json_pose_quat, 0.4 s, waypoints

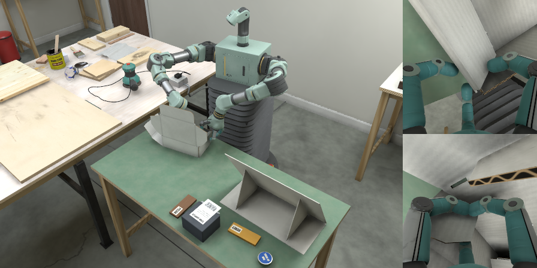R 578 -134 8, 31 -6 -95, -47 86 -21, 1, tips 0 -8 127, 4 3 127, -12 -5 135. L 465 38 42, 15 -30 -94, 5 -95 31, 42, tips 0 35 129, 19 -15 131, -21 -18 131. Base. Camera 1721 837 1236, -65 -44 -62, -53 85 -4
{"right": {"position": [0.578, -0.134, 0.008], "rotation": [0.144, -0.259, 0.952, -0.070], "gripper": 0.001, "thumb": [0.000, -0.008, 0.127], "index": [0.004, 0.003, 0.127], "middle": [-0.012, -0.005, 0.135]}, "left": {"position": [0.465, 0.038, 0.042], "rotation": [0.153, 0.985, 0.038, 0.070], "gripper": 0.042, "thumb": [0.000, 0.035, 0.129], "index": [0.019, -0.015, 0.131], "middle": [-0.021, -0.018, 0.131]}, "base": [0.000, 0.000, 0.000]}

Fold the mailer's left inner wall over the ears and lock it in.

{"right": {"position": [0.575, -0.140, -0.009], "rotation": [0.130, -0.253, 0.956, -0.072], "gripper": 0.012, "thumb": [0.000, 0.004, 0.120], "index": [-0.011, -0.006, 0.113], "middle": [0.023, -0.014, 0.103]}, "left": {"position": [0.463, 0.033, 0.042], "rotation": [0.125, 0.978, 0.166, 0.037], "thumb": [0.000, 0.034, 0.129]}}
